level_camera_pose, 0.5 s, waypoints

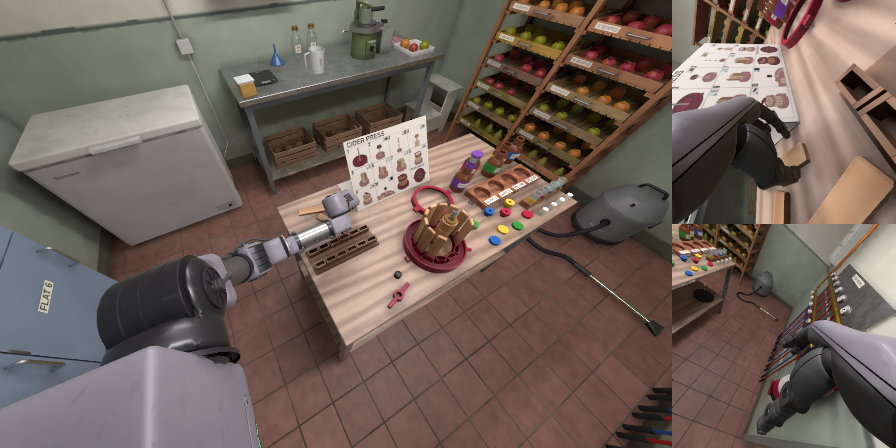R 427 287 -374, 0 100 0, 91 0 42, 96, tips 15 -12 123, 26 105 124, 5 106 125, -16 106 122, -40 102 103. L 45 753 621, -20 91 35, -76 8 -65, 27, tips 15 -18 125, 23 -75 126, 5 -44 74, -11 -40 66, -27 -38 59. Base. Head 65 54. Camera 789, 0 81 59, 100 0 0
R607572157500600500591500542096t500500500i500500500m500500500r500500500l500500500 L511688405480591535424508435027t500500500i500500500m500500500r500500500l500500500 B500500500 E500500

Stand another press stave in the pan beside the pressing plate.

L511693405480591535424508435026i500499500
